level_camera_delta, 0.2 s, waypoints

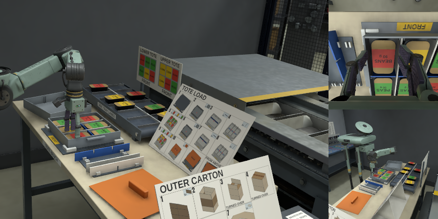R -307 657 1471, -1 100 0, -55 0 84, 68. Base. Camera 1549, 3 34 94, 100 -9 0

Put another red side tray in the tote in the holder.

R500498500500500500505 B500500500
